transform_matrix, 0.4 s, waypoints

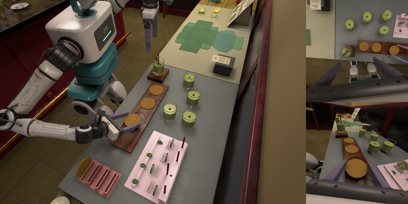R 334 -286 50, 47 73 -50, 84 -54 0, 84. L 371 39 299, 0 0 -100, 0 -100 0, 128. Camera 563 -727 760, -16 62 -77, 97 22 -3
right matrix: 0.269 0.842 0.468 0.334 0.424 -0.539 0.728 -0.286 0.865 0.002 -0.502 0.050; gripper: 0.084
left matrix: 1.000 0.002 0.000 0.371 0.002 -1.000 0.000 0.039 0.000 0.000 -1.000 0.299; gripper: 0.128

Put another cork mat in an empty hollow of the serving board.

right matrix: 0.270 0.842 0.468 0.352 0.424 -0.540 0.727 -0.259 0.865 0.002 -0.502 0.038; gripper: 0.079
left matrix: 1.000 0.001 0.000 0.371 0.001 -1.000 0.000 0.039 0.000 0.000 -1.000 0.299
